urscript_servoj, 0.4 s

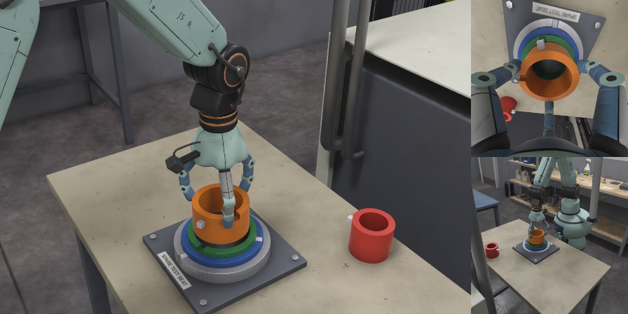R joints -29 18 114 -5 42 -54, 373 213 976, 1 1 -100, 5 100 1, 92, tips 0 -56 147, 46 27 147, -46 26 146. Torso joints 285. Camera 202 -489 1539, 23 80 -55, 96 -27 0
servoj([-0.5085, 0.3086, 1.9866, -0.0875, 0.7282, -0.9498])
rq_move(90)
set_thumb([0.000, -0.056, 0.147])
set_index([0.046, 0.027, 0.147])
set_middle([-0.046, 0.026, 0.146])
set_torso([0.285])

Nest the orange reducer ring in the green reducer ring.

servoj([-0.5065, 0.3189, 1.9991, -0.0970, 0.6984, -0.9432])
rq_move(116)
set_thumb([0.000, -0.025, 0.142])
set_index([0.005, 0.003, 0.132])
set_middle([-0.005, 0.003, 0.133])
